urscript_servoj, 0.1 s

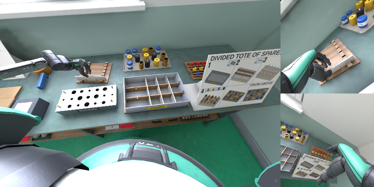R joints 10 124 32 102 117 -79 28, 418 -310 527, 0 0 -100, 100 0 0, 96, tips 15 -12 123, 21 106 124, 4 106 125, -13 107 122, -28 104 102. L joints 50 87 -66 110 50 -42 49, 480 412 80, 3 1 -100, -99 -13 -3, 13, tips 15 -33 124, 24 -61 125, 6 -61 125, -10 -40 66, -21 -39 60. Torso joints 281. Base. Head 8 53. Camera 109 11 521, 52 9 -85, 14 -99 -1
servoj([0.1711, 2.1626, 0.5523, 1.7869, 2.0351, -1.3829, 0.4883]) # right
rq_move(0) # right
set_thumb([0.015, -0.012, 0.123]) # right
set_index([0.021, 0.106, 0.124]) # right
set_middle([0.004, 0.106, 0.125]) # right
set_ring([-0.013, 0.107, 0.122]) # right
set_little([-0.028, 0.104, 0.102]) # right
servoj([0.8777, 1.5175, -1.1506, 1.9212, 0.8747, -0.7246, 0.8609]) # left
rq_move(221) # left
set_thumb([0.015, -0.033, 0.124]) # left
set_index([0.024, -0.061, 0.125]) # left
set_middle([0.006, -0.061, 0.125]) # left
set_ring([-0.010, -0.040, 0.066]) # left
set_little([-0.021, -0.039, 0.060]) # left
set_torso([0.281])
set_base([0.000, 0.000, 0.0000])
set_head([0.1437, 0.9303])

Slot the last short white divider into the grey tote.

servoj([0.1694, 2.1638, 0.5526, 1.7859, 2.0354, -1.3818, 0.4880]) # right
servoj([0.8677, 1.5066, -1.1569, 1.9165, 0.8569, -0.7138, 0.8679]) # left
rq_move(220) # left
set_thumb([0.015, -0.032, 0.124]) # left
set_index([0.024, -0.060, 0.125]) # left
set_ring([-0.010, -0.040, 0.067]) # left
set_little([-0.021, -0.039, 0.059]) # left
set_base([0.000, 0.000, -0.0001])
